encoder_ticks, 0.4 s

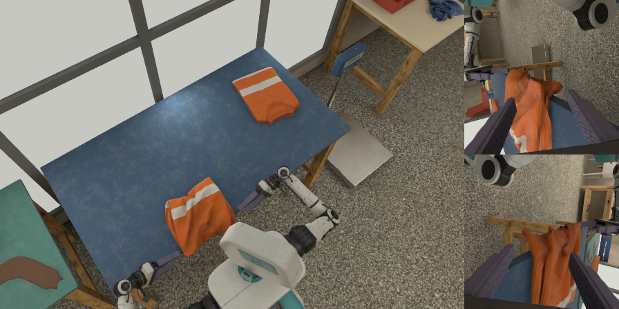R joints -1 48 6 109 -69 90 -157, 351 -208 45, -2 88 -48, 7 48 88, 85. L joints -7 58 2 113 -62 76 -160, 342 196 47, 1 -89 -46, -8 46 -89, 80. Torso joints 277. Base. Camera -87 248 1684, 38 -31 -87, -59 -80 3
2038,2593,2121,3291,1259,3071,267,85,1974,2711,2070,3336,1348,2918,228,80,277,0,0,2048

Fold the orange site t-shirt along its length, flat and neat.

2093,2578,2069,3286,1265,3080,286,83,2051,2701,1996,3336,1344,2917,260,80,277,0,0,2048
